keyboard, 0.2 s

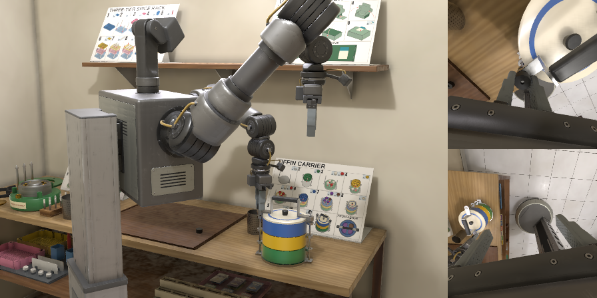R 236 200 1327, 0 100 0, -20 0 -98, 110. L 129 532 1700, 0 100 0, 25 0 -97, 25. Camera 715, 0 19 98, 100 0 0

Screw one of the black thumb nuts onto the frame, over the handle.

L> e3 x25
